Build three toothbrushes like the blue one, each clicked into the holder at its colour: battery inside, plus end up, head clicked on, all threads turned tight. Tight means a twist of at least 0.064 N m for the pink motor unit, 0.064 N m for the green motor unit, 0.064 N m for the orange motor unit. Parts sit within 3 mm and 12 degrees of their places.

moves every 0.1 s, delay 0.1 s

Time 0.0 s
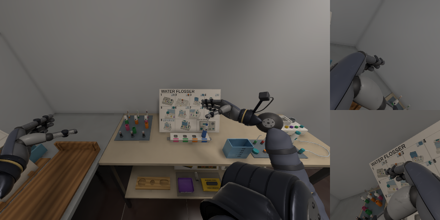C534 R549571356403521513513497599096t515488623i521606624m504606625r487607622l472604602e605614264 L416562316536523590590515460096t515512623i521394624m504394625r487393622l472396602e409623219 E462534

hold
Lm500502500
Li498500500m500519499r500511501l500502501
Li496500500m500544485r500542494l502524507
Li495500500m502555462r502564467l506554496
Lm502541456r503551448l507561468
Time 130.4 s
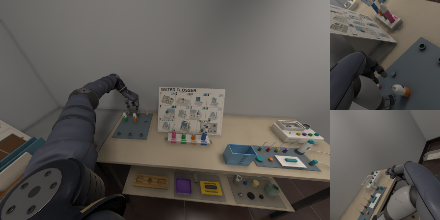C536 R640570217486521597599497515096t515488623i521606624m504606625r487607622l472604602e567613138 L447613405500600500403500525023t515479624i515427626m506456575r490459566l479461560e426556338 E536536

L500520500
L500518500
L500515500e503512501
L500511500e502511501
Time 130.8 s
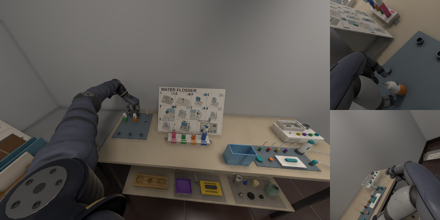C536 R640570217486521597599497515096t515488623i521606624m504606625r487607622l472604602e567613138 L447622405500600500403500525023t515479624i515427626m506456575r490459566l479461560e427560339 E536536

L500508500
L500504500
hold
hold
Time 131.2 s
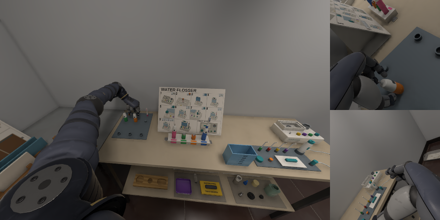C536 R640570217486521597599497515096t515488623i521606624m504606625r487607622l472604602e567613138 L447626405500600500403500525023t515479624i515427626m506456575r490459566l479461560e428563339 E536536

Lt500497500i500506499
L500500500t500496500i500507499
Lt500496500i500506500
Lt500496500i500504500
Li500504500
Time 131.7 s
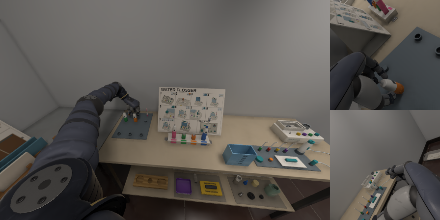C536 R640570217486521597599497515096t515488623i521606624m504606625r487607622l472604602e567613138 L447626405500600501403500525016t515476624i515433625m506456575r490459566l479461560e428563339 E536536

Lt499497500i500505500
Lt499496500i500505500
Lt500496500i501505500
Lt501497500i501504499
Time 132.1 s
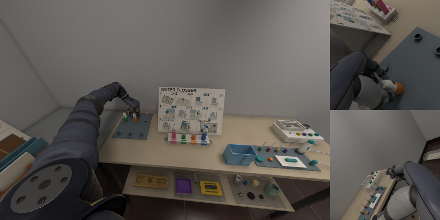C536 R640570217486521597599497515096t515488623i521606624m504606625r487607622l472604602e567613138 L447625405500600501403500525011t515473624i515437626m506456575r490459566l479461560e428563339 E536536

Lt501491498i501510497m500500497r500500498l500499498
Lt501485495i502516494r500500497l501500497
Lt502483495i503516494m500500497
L500499500t502482495i503518494m500500497r500500497l501500497
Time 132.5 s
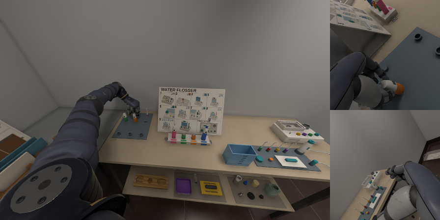C536 R640570217486521597599497515096t515488623i521606624m504606625r487607622l472604602e567613138 L447625405500600501403500525009t515472624i515439625m506456573r490459564l479461558e428563339 E536536

L500493500i503517494m500500497r500500497
L501486499500499500500m500500497l500500498
L507482496500494500500m500500497r500500497l500500498
L514480492500487500500
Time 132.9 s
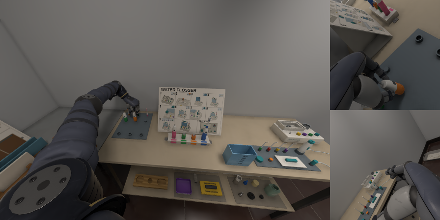C536 R640570217486521597599497515096t515488623i521606624m504606625r487607622l472604602e567613138 L447622405500600500403500523009t515471624i516439625m507456569r490460561l479461555e423560337 E536536

L522479487500480500500m500500497r500499497l500499498
L528479485500475500500
L532481484500472500500m500500497l500499498
L535484483500470500500m500500497r499499498
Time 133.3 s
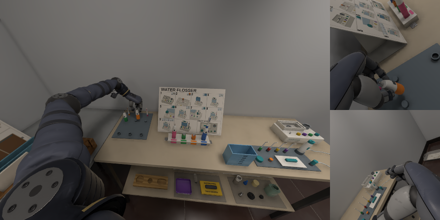C536 R640570217486521597599497515096t515488623i521606624m504606625r487607622l472604602e567613138 L456614401499600500400499497009t515471624i516439625m507456566r490459558l479460553e410556329 E536536

L535485482500468499500
L534487483500468499500
L532489484500469499500m500499499r500498499l500499499
L531491485500469499500
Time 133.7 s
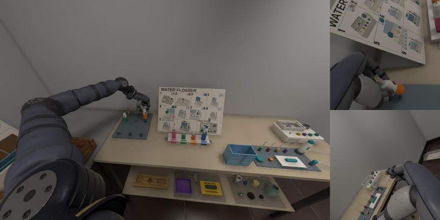C536 R640570217486521597599497515096t515488623i521606624m504606625r487607622l472604602e567613138 L471607394499600501413499451009t515471624i516439625m507456563r490458556l479459551e401556321 E536536

L530492486500469499500
L530492487499468500500
L530493487499467500500e520489517
L533493485500464500500e531485524
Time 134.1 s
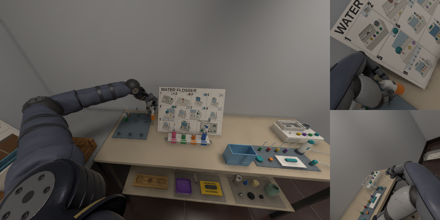C536 R640570217486521597599497515096t515488623i521606624m504606625r487607622l472604602e567613138 L484603387499600500444499417009t515471624i516439625m507455562r490457556l478458551e403555323 E536536

L536492484501460500500e542483529
L539493483501457500500e557482533
L541494482500456500500e569482532
L543496481499455500500e577485527
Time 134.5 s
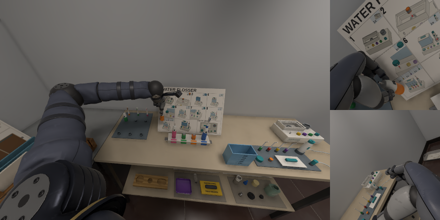C536 R640570217486521597599497515096t515488623i521606624m504606625r487607622l472604602e567612138 L500600380500600501500501400009t515471624i516439625m507455562r490457556l478458550e421548335 E536536

L544497481499455500500e580487519
L546499479499456500500e585483509
L547500478499456500500e586477498
L547501479500458500500e582480489
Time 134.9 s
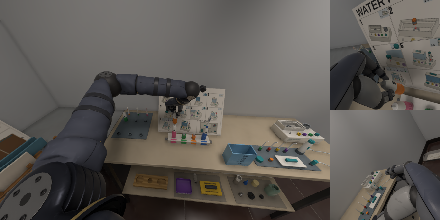C536 R640570217486522597599497515096t515488623i521606624m504606625r487607622l472604602e567612138 L519599371500600500562500422009t515471624i516439625m507455562r490457556l478458550e455540344 E536536

L545503481500463500500e575485482
L539507483500470500500e562493480
L532510487500477500500e549502482
L522513492500485500500e533509488
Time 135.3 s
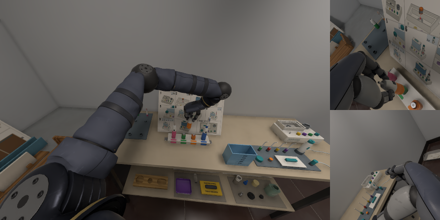C536 R640570217486521597599497515096t515488623i521606624m504606625r487607622l472604602e567612138 L538600363500600500595500467009t515471624i516439625m507455562r490457556l478458550e487534337 E536536

L513516496500491499500e519511494
L505517499500496499500
L501516500
L500510500
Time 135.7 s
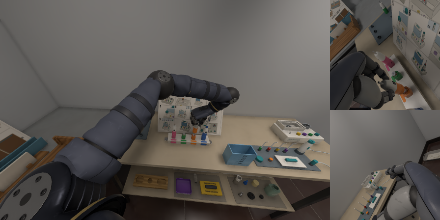C536 R640570217486521597599497515096t515488623i521606624m504606625r487607622l472604602e567612138 L545607361500600500599500483009t515471624i516439625m507455562r490457556l478458550e498538333 E536536

hold
hold
hold
L498502500499500499500
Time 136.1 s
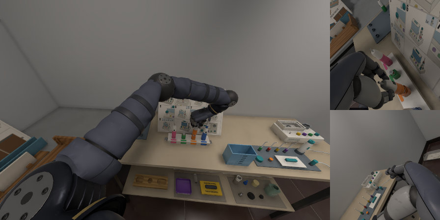C536 R640570217486521597599497515096t515488623i521606624m504606625r487607622l472604602e567612138 L546610361500600500599500483009t515471624i516439625m507455562r490457556l478458550e498540334 E536536

L498505500
L498505500
L499503500
L500504500
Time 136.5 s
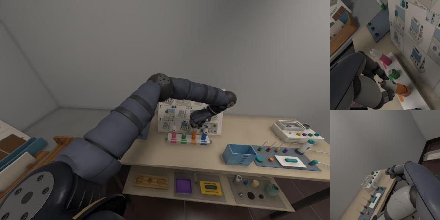C536 R640570217486521597599497515096t515488623i521606624m504606625r487607622l472604602e567613138 L545611361501600499599499483009t515471624i516439625m507455562r490457556l478458550e497540334 E536536

L500506500t503482495
L500507500
L500506500
L500503500
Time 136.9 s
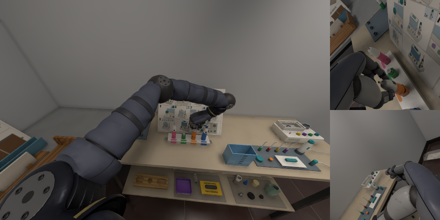C536 R640570217486521597599497515096t515488623i521606624m504606625r487607622l472604602e567612138 L545614361501600499599499483009t516471624i516439625m507455562r490457556l478458550e498542335 E536536

hold
hold
L500501501500514500500
L500501501500529500500
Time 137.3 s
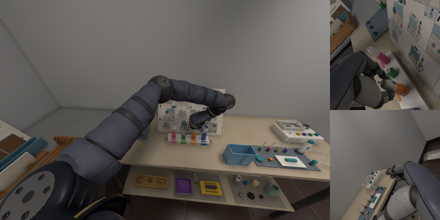C536 R640570217486521597599497515096t515488623i521606624m504606625r487607622l472604602e567613138 L545614361501600499598499480009t516471624i516439625m507455562r490457556l478458550e498542335 E536536

L499501501500539500500e482482504
L499501501499546500500
L500501501499549500500
L500501501500549500500e468486507
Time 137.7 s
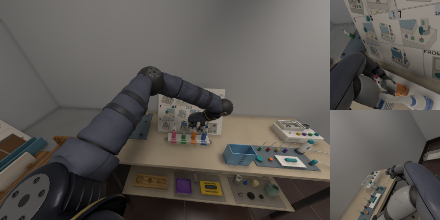C536 R640570217486521597599497515096t515488623i521606624m504606625r487607622l472604602e567613138 L545614361500600498568498427009t517471624i516439625m507455562r490457556l478458550e490536337 E536536

L500501501500548500500
L500502500500548500500e459500510
L500502500500549500500
L500502501500549500500t500482494
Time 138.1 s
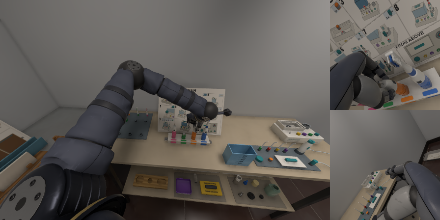C536 R640570217486521597599497515096t515488623i521606624m504606625r487607622l472604602e567613138 L545614361498600499490499400009t517471624i516439625m507455562r490457556l478458550e469533341 E536536

L500502500499549500500
L500502500499548500500e458517505
L500502500500542499500
L500502501499537499500
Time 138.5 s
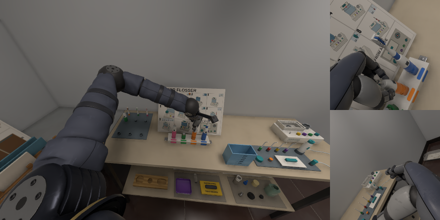C536 R640570217486521597599497515096t515488623i521606624m504606625r487607622l472604602e567613138 L546614361497600500433498426009t517470624i516439626m507455562r490457556l478458550e456536343 E536536

L500502501499535500500
L500502501499532500500
L500501501499530500500
L500501501499530500500e492530504
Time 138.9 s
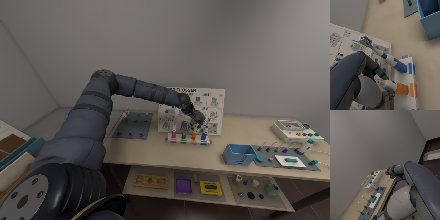C536 R640570217486521597599497515096t515488623i521606624m504606625r487607622l472604602e567613138 L546614361498600501405498469009t517470624i516439626m507455562r490457556l478458550e449540343 E536536

L501502500499533500500e495544505
L500501500499537500500e503545504
L499502500499540500500t500483495
L500502500500544500500
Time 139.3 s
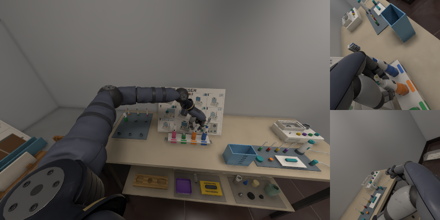C536 R640570217486521597599497515096t515488623i521606624m504606625r487607622l472604602e567612138 L546614361499600502402498521009t517470624i516439626m507455562r490457556l478458550e448555345 E536536

L500502500500548500500
L500502500499550501500
L500501499499540501500
L500501499500520501500
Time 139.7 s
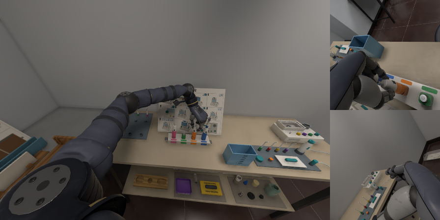C536 R640570217486521597599497515096t515488623i521606624m504606625r487607622l472604602e567612138 L546614361500600502439499579009t516471624i516439626m507455562r490457556l478458550e463563345 E536536

L500501500500506501500
hold
hold
Lt500491498i502510497
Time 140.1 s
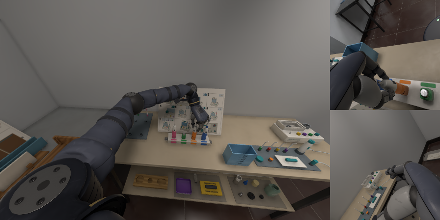C536 R640570217486521597599497515096t515488623i521606624m504606625r487607622l472604602e567612138 L546614361500600502448499585009t516471624i516439626m507455562r490457556l478458550e469563345 E536536

Lt500499500i500501500
Lt500501500i500499500
Lt500502500i499497500
Lt500503500i499497500
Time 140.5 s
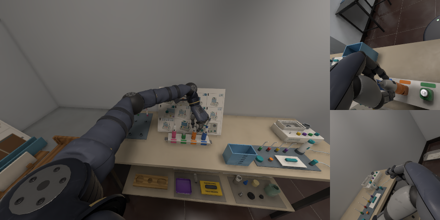C536 R640570217486521597599497515096t515488623i521606624m504606625r487607622l472604602e567612138 L546614361500600502448499585012t516472625i516437626m507455562r490457556l478458550e469563345 E536536

Lt500507500i500492500m500500502r500501502l500501501
Lt500505500m500501505r500502504l500501503
Lt499503500m500502508r500504505l501502506
Lm500502508r500502506
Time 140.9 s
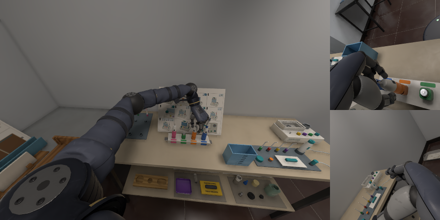C536 R640570217486521597599497515096t515488623i521606624m504606625r487607622l472604602e567612138 L546615361500600502448498585021t516478625i515429626m507456567r490459559l478460554e469563345 E536536

Lm499500506r500501503
L500500500500493500500m499500504r500500502l500500502e493497501
L500500500500479500500r500500502l500500502
L499500500500465500500
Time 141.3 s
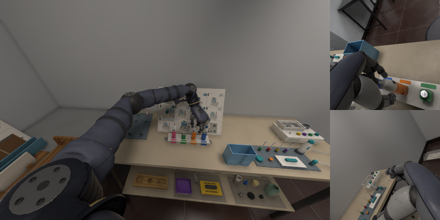C536 R640570217486521597599497515096t515488623i521606624m504606625r487607622l472604602e567613138 L546615360499600502441498581021t515478625i516428626m506457573r490460563l479461557e467563345 E536536

L498500501500455500500r500500502l500500502e457493500
L499500501501452499500r500500502
Re500500499 L500499500501456499500e470480498
L500499499500461499500
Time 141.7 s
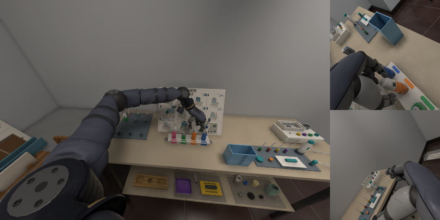C536 R640570217486521597599497515096t515488623i521606624m504606625r487607622l472604602e567613138 L546615361498600502404498527021t515478625i516428626m506457574r490460565l478461559e452560345 E536536

L500499500500464499500
L500500500500465500500e495481498
L500500500499465500500e503480499
L500500500499465500500
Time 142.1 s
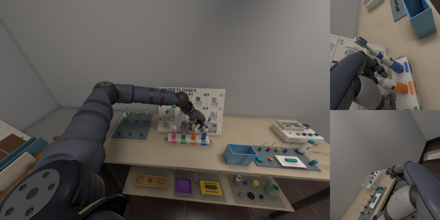C536 R640570217486521597599497515096t515488623i521606624m504606625r487607622l472604602e567612138 L546615361498600501404498473021t515478625i516428626m506457574r490460566l478461559e446551344 E536536

L500500500500463500500e510489500
L500500501501461500500
L501499501501456500500
L501499501500450500500e535497502
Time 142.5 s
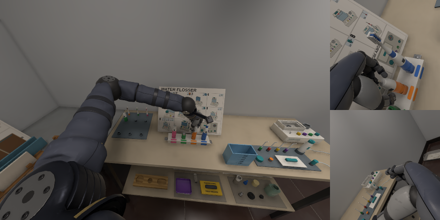C536 R640570217486521597599497515096t515488623i521606624m504606625r487607622l472604602e567612138 L546615361498600500434498425021t515478625i516428626m506457574r490460566l478461559e450546344 E536536

L500500501500447500500
L500500500500447500500e546500498
L500501500500447501500
L499500500500449501500e543506494
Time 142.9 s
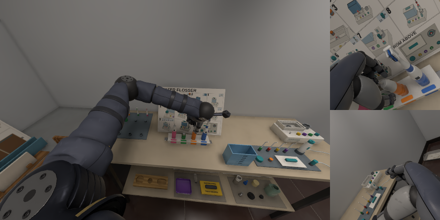C536 R640570217486521597599497515096t515488623i521606624m504606625r487607622l472604602e567612138 L546615361500600499507499400021t515478625i516428626m506457574r490460566l478461559e467546344 E536536

L499500499500465501500
L500500499500486501500
hold
L499500499
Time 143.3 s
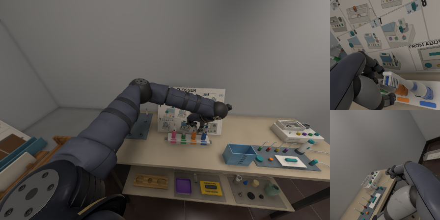C536 R640570217486521597599497515096t515488623i521606624m504606625r487607622l472604602e567612138 L545615361499600499547499411021t515478625i516428626m506457574r490460566l478461559e479548343 E536536

Lt500497500i499504500
Lt500494500i499507500
hold
Lt500495500i501508500
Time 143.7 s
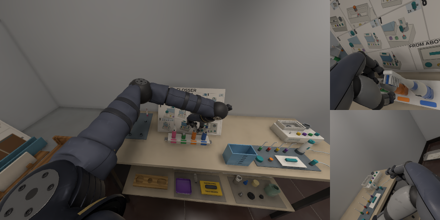C536 R640570217486521597599497515096t515488623i521606624m504606625r487607622l472604602e567612138 L545615361499600499546499411015t515474625i515432626m506457574r490460566l478461559e479548343 E536536

Lt500495500i501508500
Lt500498500i501508500
Lt500497499i500505498
Lt501490497i502511496m500500498r500499498l501500498
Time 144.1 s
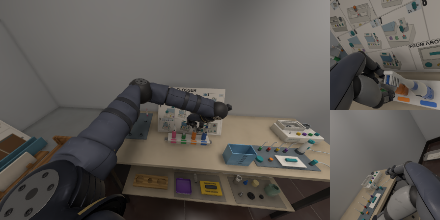C536 R640570217486521597599497515096t515488623i521606624m504606625r487607622l472604602e567612138 L545615361499600499546499411010t515473625i515438627m506457574r490460566l478461559e479548343 E536536

Lt502483495i503516494m500500497r500500497
Lt502481494i503517493l501500497
L500500500500501500500i502518493m500500497r500500497
L501500501500512500500m500500497r500500497l501500498
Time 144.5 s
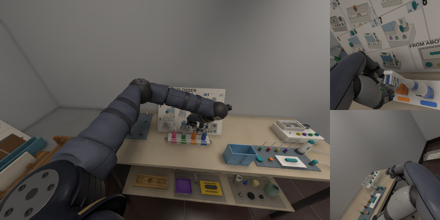C536 R640570217486521597599497515096t515488623i521606624m504606625r487607622l472604602e567612138 L545615361499600499546499411008t515471624i516439626m506457571r490460563l479461557e479548343 E536536

L501500501499527500500i503518494m500500497r500500497l501500498
L500500500499540499500m500500497r500500497l500500498e466493505
L500500500500548499500
L500500499500551500500m500500497r500499497l500500498e456499503
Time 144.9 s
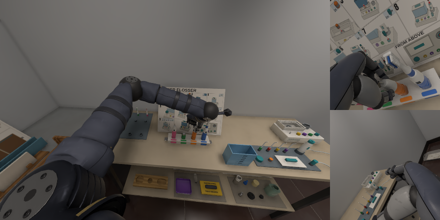C536 R640570217486521597599497515096t515488623i521606624m504606625r487607622l472604602e567612138 L546615361499600498501498400008t516471624i516439626m506456568r490460560l479461554e470546344 E536536

L500501499500552500500
L500501499500549500500i503519493m500500497l500499498e462502499
L500500499499546500500e472496497
L500501499499542500500m500499498r499499499
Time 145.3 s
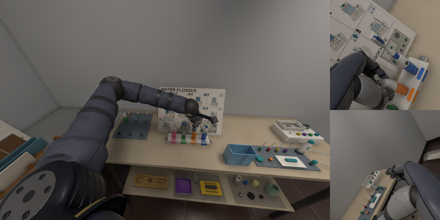C536 R640570217486521597599497515096t515488623i521606624m504606625r487607622l472604602e567612138 L546615361497600500432498427008t516471624i516439626m506456565r491459557l479460552e453546344 E536536

L500501499499537499500
L500500500499534499500r499499499l500499499e493505500
L500500500499533500500
L500500500500533500500e500518502
